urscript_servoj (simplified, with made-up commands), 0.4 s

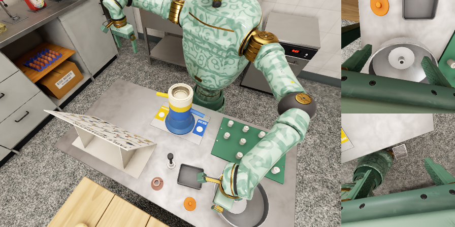R joints 120 66 -89 119 152 -128 86, 415 -300 277, -1 0 -100, 26 -96 -1, 103. L joints 102 53 -98 59 -117 101 82, 586 477 130, 0 0 -100, -95 -32 0, 103. Torso joints 258. Base. Camera 757 434 758, -37 -44 -82, -73 68 -4
right: servoj([2.0903, 1.1518, -1.5461, 2.0789, 2.6577, -2.2375, 1.4952])
right: rq_move(17)
left: servoj([1.7842, 0.9297, -1.7134, 1.0288, -2.0410, 1.7695, 1.4376])
left: rq_move(17)
set_torso([0.258])
set_base([0.000, 0.000, 0.0000])

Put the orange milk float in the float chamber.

right: servoj([2.0862, 1.1531, -1.5459, 2.0737, 2.6549, -2.2373, 1.4894])
left: servoj([1.7846, 0.9255, -1.7138, 1.0276, -2.0417, 1.7705, 1.4401])
set_base([-0.001, 0.078, -0.1849])
